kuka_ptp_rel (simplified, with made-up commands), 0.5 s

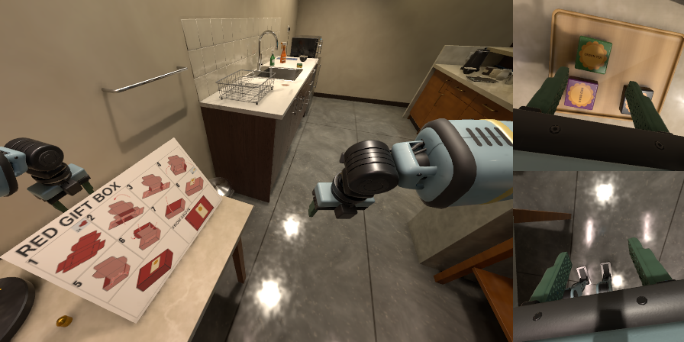R joints 132 46 -114 126 82 -71 81, 442 -189 177, 24 0 -97, 0 -100 0, 70. L joints 125 64 -122 73 88 -69 82, 528 589 115, 8 22 -97, 95 -31 0, 70. Torso joints 448. Base. Head 0 42. Camera 173 0 569, 74 0 -67, 0 -100 0

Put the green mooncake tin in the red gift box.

R: PTP_REL {A1 0.02, A2 0.11, A3 -0.01, A4 0.08, A5 -0.02, A6 0.01, A7 -0.03}
L: PTP_REL {A1 -10.25, A2 -2.19, A3 1.11, A4 -6.79, A5 1.17, A6 8.51, A7 -1.88}
